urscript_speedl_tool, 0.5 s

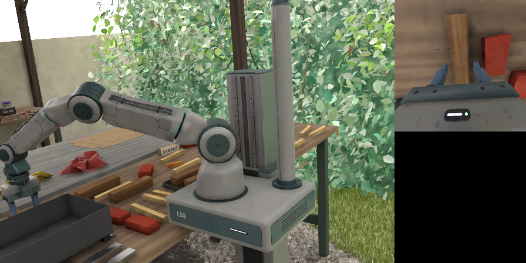R -624 539 1233, 0 100 0, 62 0 78, 64. Base. Camera 585, -2 24 97, 100 9 0

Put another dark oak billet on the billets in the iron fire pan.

speedl(in_tool([0.001, 0.000, 0.030, 0.00, 0.00, 0.00]), a=5)
rq_move(106)
set_base([0.000, 0.000, 0.000])
